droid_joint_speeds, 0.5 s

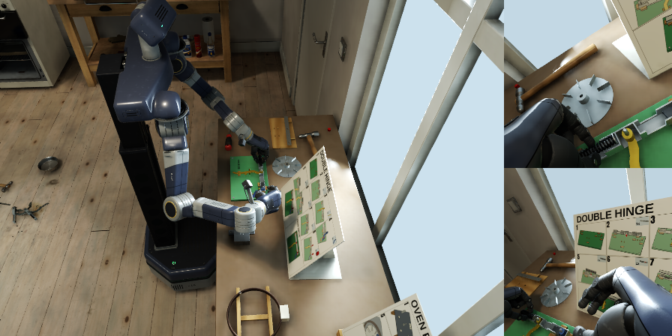R joints 89 39 -46 83 93 -101 -7, 386 -373 1040, -7 82 -57, 100 9 0, 22, tips 15 28 125, 24 65 125, 6 65 125, -10 40 66, -21 39 59. L joints 10 33 -78 96 1 -82 71, 420 -75 891, -1 -13 -99, -100 6 0, 2, tips 15 -35 124, 16 -59 125, 6 -45 63, -10 -42 56, -22 -41 51. Torso joints 651. Base. Camera 218 -1193 2077, 10 67 -74, 99 -14 0

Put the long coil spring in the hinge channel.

[0.00, 0.00, 0.00, 0.00, 0.00, 0.00, 0.00, 0.77, 0.000, 0.000, 0.000, 0.000, 0.000, 0.000, 0.000, 0.000, 0.000, 0.000, 0.000, 0.000, 0.000, 0.000, 0.000, 0.02, -0.04, -0.03, -0.05, -0.04, 0.07, 0.00, 1.00, 0.000, 0.000, 0.000, 0.000, 0.000, 0.000, 0.000, 0.000, 0.000, 0.000, 0.000, 0.000, 0.000, 0.000, 0.000, 0.000, 0.000, 0.000, 0.000]
